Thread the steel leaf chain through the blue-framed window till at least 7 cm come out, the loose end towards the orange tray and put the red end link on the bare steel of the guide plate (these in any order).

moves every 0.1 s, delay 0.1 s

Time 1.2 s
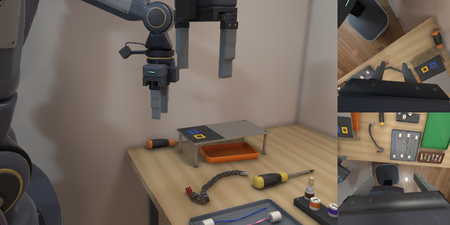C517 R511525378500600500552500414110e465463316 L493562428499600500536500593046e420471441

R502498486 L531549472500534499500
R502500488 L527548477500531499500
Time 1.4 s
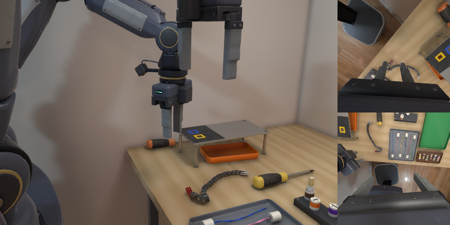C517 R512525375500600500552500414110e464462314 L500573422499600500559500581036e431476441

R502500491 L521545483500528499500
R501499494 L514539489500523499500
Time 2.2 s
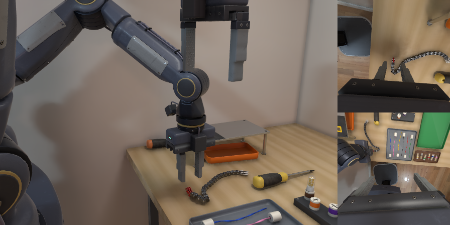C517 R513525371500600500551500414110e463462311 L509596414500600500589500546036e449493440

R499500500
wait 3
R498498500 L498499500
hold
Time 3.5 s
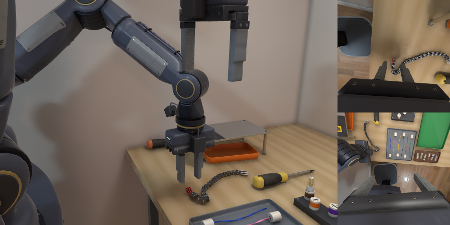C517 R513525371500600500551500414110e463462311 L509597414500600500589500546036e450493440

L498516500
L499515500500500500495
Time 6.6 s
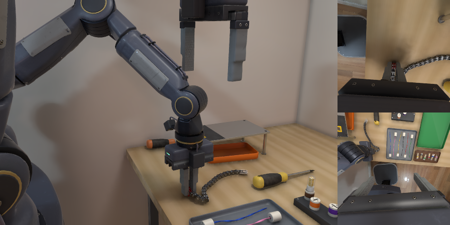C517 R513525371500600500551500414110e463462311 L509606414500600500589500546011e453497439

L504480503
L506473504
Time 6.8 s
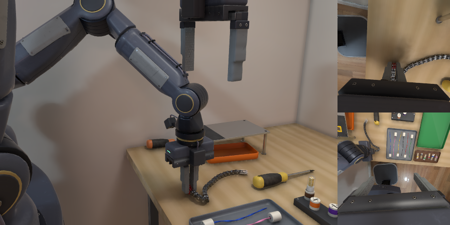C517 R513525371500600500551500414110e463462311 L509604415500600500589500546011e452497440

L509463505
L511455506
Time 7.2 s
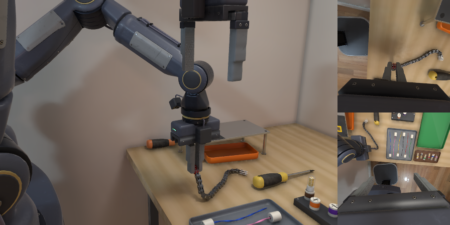C517 R513525371500600500551500414110e463462311 L513589417500600500589500546011e448492440

L513446508501500498500
L514447508
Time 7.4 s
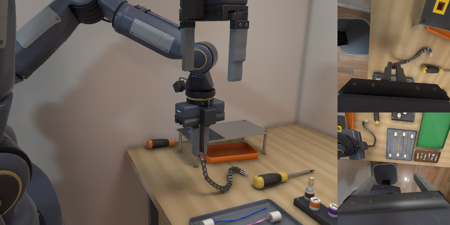C517 R513525371500600500551500414110e463462311 L516578418501600501589499546011e446489440

L513451508501501498500
L513454508501502497500
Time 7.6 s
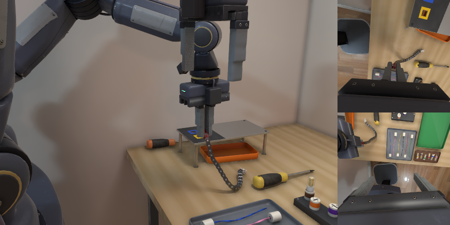C517 R513525371500600500551500414110e463462311 L519567420502600501589497546011e444487439

L512460507501504496500
L511466507502507497500
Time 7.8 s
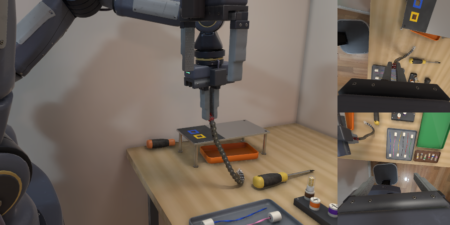C517 R513525371500600500551500414110e463462311 L522557422504600502590495544011e444485438

L509472506502509497500
L507477504502510496500
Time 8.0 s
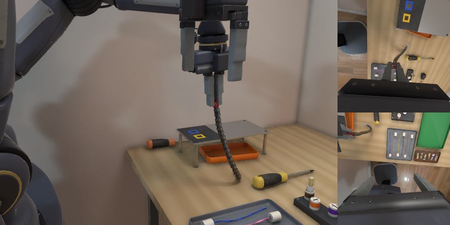C517 R513525371500600500551500414110e463462311 L524550424507600503592493540011e444485437

L505480503503512496500
L503482502503513496500
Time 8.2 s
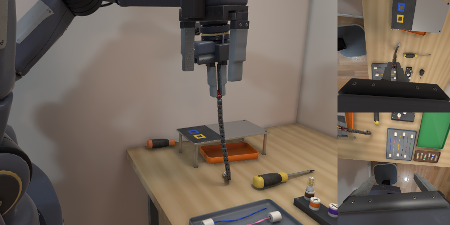C517 R513525371500600500551500414110e463462311 L526545425509599503594490532011e443485437

L501483501504515497500
L499484501504516497500
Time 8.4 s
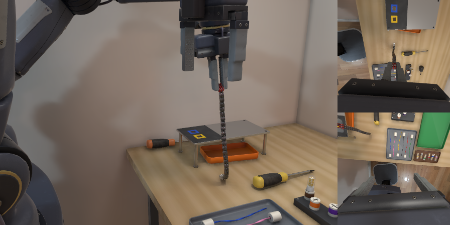C517 R513525371500600500551500414110e463462311 L527541425512599505596487523011e443484436

L499485500504518497500
L499485501504519497500
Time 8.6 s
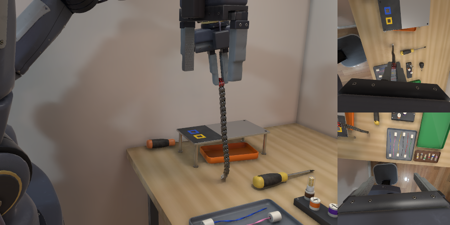C517 R513525371500600500551500414110e463462311 L527538425515599506598485511011e442483436

L499483500505519497500
L498481500505519497500
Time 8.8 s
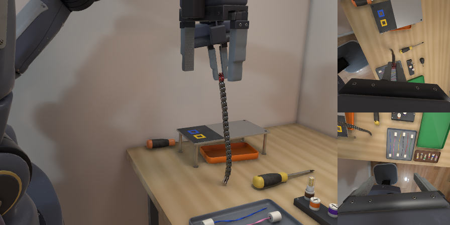C517 R513525371500600500551500414110e463462311 L528535425518598507598482496011e440482437

L498477503506520498500
L497475507506520498500
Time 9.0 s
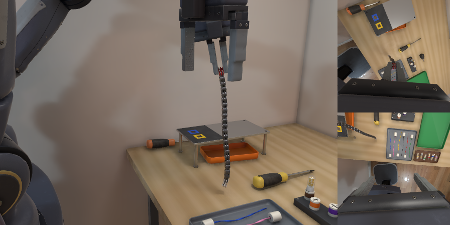C517 R513525371500600500551500414110e463462311 L528531425521597508596481481011e439480437

L496472512506520498500
L495471518506520499500
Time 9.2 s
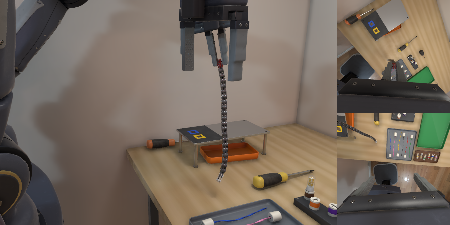C517 R513525371500600500551500414110e463462311 L527526427523597509592481466011e437480437

L494472524506519500500
L494474528506519500500
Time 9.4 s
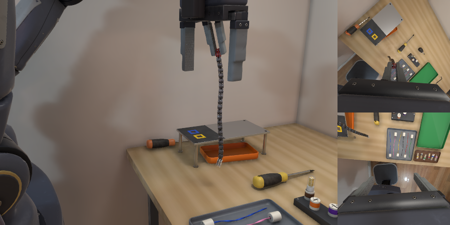C517 R513525371500600500551500414110e463462311 L526520430525596510586482453011e436479438

L493478530506519500500
L492482532506518500500
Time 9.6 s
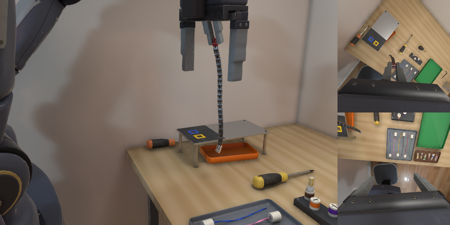C517 R513525371500600500551500414110e463462311 L525515436527596511578485440011e434478440

L492486534506517500500
L491489535505516501500
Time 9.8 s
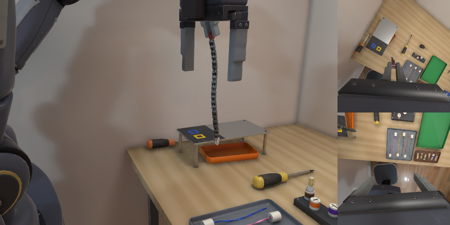C517 R513525371500600500551500414110e463462311 L524511443528595511570488429011e433478442

L492494534505515501500
L493498533504514501500
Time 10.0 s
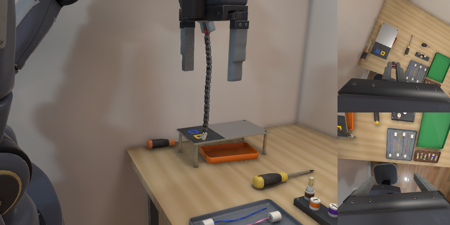C517 R513525371500600500551500414110e463462311 L522509450528595511561491421011e431478445

L492499532504513501500e498507515
L493499529503511501500e499507513
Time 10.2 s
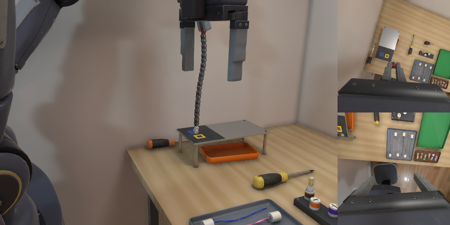C517 R513525371500600500551500414110e463462311 L521509458529595511552495415011e430479447

L494499525503509501500
L494499519503507501500
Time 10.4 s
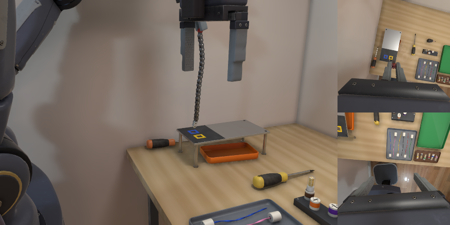C517 R513525371500600500551500414110e463463311 L519508464529595511545497411011e429481450

L495499514502505501500
L497498509501503500500
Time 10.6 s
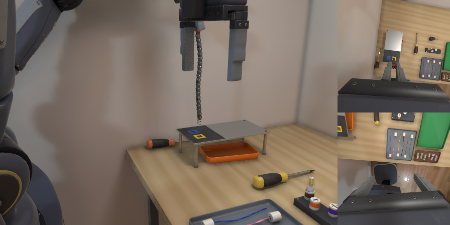C517 R513525371500600500551500414110e463463311 L518509468529595511539499408011e429481452

L498499504
hold
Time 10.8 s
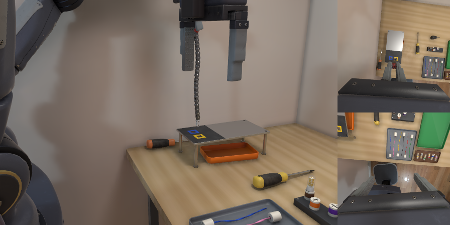C517 R513525371500600500551500414110e463463311 L518509471529595511537500407011e429481452

L499499499500500500500
L499499499
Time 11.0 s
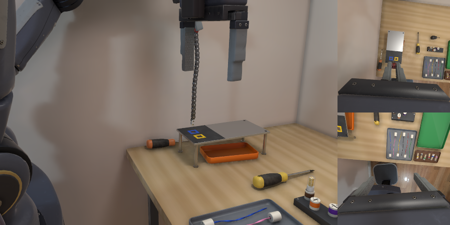C517 R513525371500600500551500414110e463463311 L518509471529595512537500407011e428481453

hold
hold
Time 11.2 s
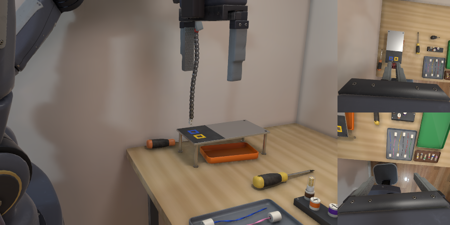C517 R513525371500600500551500414110e463463311 L518509471529595511537500407011e429481452

hold
hold
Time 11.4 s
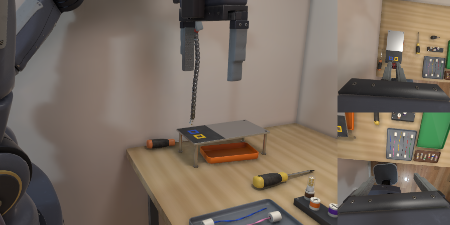C517 R513525371500600500551500414110e463463311 L518509471529595511537500407011e429481452

hold
hold
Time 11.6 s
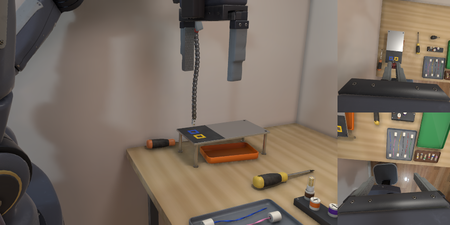C517 R513525371500600500551500414110e463463311 L518509471529595511537500407011e429481452

hold
hold
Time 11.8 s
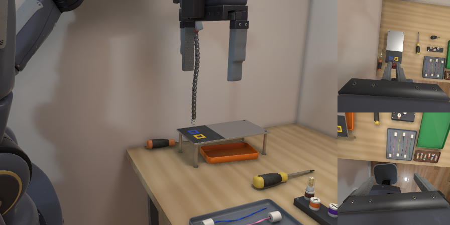C517 R513525371500600500551500414110e463463311 L518509471529595511537500407011e429481452

hold
hold
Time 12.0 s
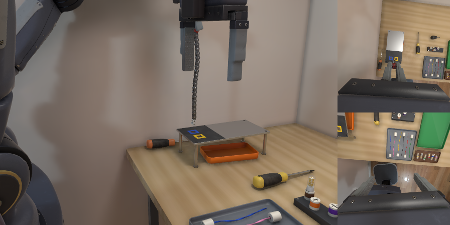C517 R513525371500600500551500414110e463463311 L518509471529595511537500407011e429481452

L499499500
L499500501500499500500
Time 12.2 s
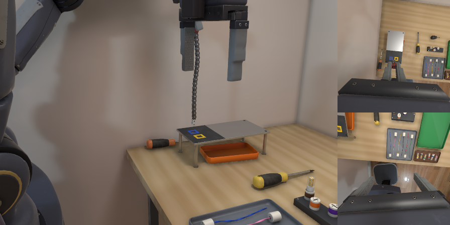C517 R513525371500600500551500414110e463463311 L518509471529595511537500407011e429481452

L499502503499498500500
L498503505499498500500
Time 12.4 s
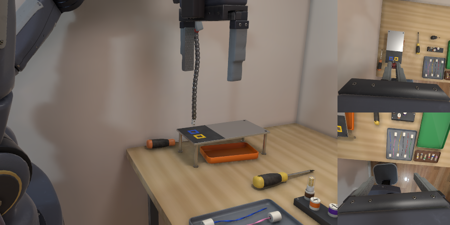C517 R513525371500600500551500414110e463463311 L518509471529595512537500407011e429482452

L498504506499497499500
L499505506499496499500
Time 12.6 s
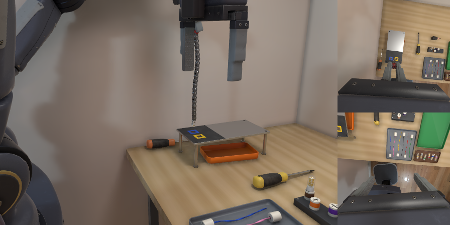C517 R513525371500600500551500414110e463463311 L518510472528595511539499408011e429482453

L499505506499496499500
L499505506499497500500
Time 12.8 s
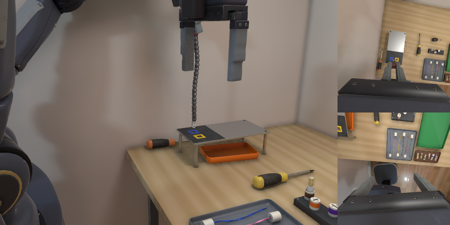C517 R513525371500600500551500414110e463463311 L518511474529595511542498409011e428482454

L499504506499497500500
L499503505499497500500
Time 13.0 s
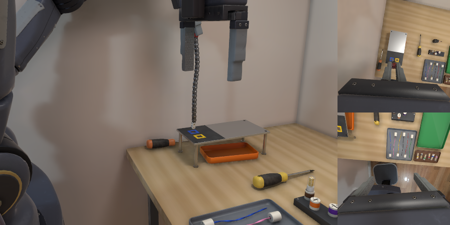C517 R513525371500600500551500414110e463463311 L518512475529595511544498410011e428483454

L499502503
L498501502500499499500
